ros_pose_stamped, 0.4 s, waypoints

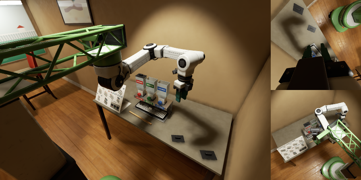R 520 -332 440, 0 0 -100, -87 50 0, 34. Base. Camera -74 -431 890, 68 48 -55, 53 -85 -8
pose: {position: {x: 0.5203, y: -0.3320, z: 0.4403}, orientation: {x: -0.501, y: 0.865, z: 0.002, w: 0.001}}
gripper: {position: 0.0338}
base: {forward: 0.0000, left: 0.0000, turn_left: 0.000}

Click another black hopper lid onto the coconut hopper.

pose: {position: {x: 0.5201, y: -0.3319, z: 0.4400}, orientation: {x: -0.501, y: 0.866, z: 0.003, w: -0.001}}
base: {forward: -0.0503, left: -0.0313, turn_left: -0.096}
